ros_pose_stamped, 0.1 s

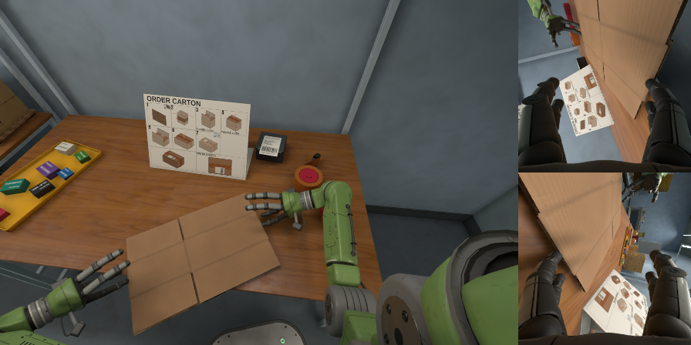R 473 -76 81, 13 93 -35, -4 36 93, 126, tips 20 -70 148, 18 74 147, -18 74 147, -18 -73 146. L 361 331 81, 55 -76 -36, 0 43 -90, 126, tips 20 68 148, 18 -74 147, -18 -74 147, -18 74 146. Base. Camera 107 -14 727, 63 -11 -77, -18 -98 0
right_pose: {position: {x: 0.4726, y: -0.0759, z: 0.0807}, orientation: {x: 0.023, y: 0.822, z: 0.565, w: 0.067}}
right_gripper: {position: 0.1261}
right_thumb: {thumb_x: 0.0197, thumb_y: -0.0699, thumb_z: 0.1479}
right_index: {index_x: 0.0184, index_y: 0.0738, index_z: 0.1467}
right_middle: {middle_x: -0.0184, middle_y: 0.0738, middle_z: 0.1467}
right_ring: {ring_x: -0.0184, ring_y: -0.0734, ring_z: 0.1462}
left_pose: {position: {x: 0.3610, y: 0.3306, z: 0.0805}, orientation: {x: -0.154, y: 0.810, z: -0.512, w: 0.241}}
left_gripper: {position: 0.1257}
left_thumb: {thumb_x: 0.0195, thumb_y: 0.0677, thumb_z: 0.1484}
left_index: {index_x: 0.0184, index_y: -0.0741, index_z: 0.1465}
left_middle: {middle_x: -0.0184, middle_y: -0.0741, middle_z: 0.1465}
left_ring: {ring_x: -0.0184, ring_y: 0.0744, ring_z: 0.1463}
base: {forward: 0.0000, left: 0.0000, turn_left: 0.000}

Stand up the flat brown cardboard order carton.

right_pose: {position: {x: 0.4718, y: -0.0724, z: 0.0814}, orientation: {x: 0.025, y: 0.819, z: 0.569, w: 0.066}}
right_gripper: {position: 0.1259}
right_thumb: {thumb_x: 0.0187, thumb_y: -0.0689, thumb_z: 0.1479}
right_index: {index_x: 0.0184, index_y: 0.0736, index_z: 0.1467}
right_middle: {middle_x: -0.0184, middle_y: 0.0736, middle_z: 0.1467}
right_ring: {ring_x: -0.0184, ring_y: -0.0735, ring_z: 0.1462}
left_pose: {position: {x: 0.3615, y: 0.3246, z: 0.0772}, orientation: {x: -0.155, y: 0.808, z: -0.516, w: 0.239}}
left_thumb: {thumb_x: 0.0195, thumb_y: 0.0796, thumb_z: 0.1444}
base: {forward: 0.0001, left: -0.0001, turn_left: 0.000}
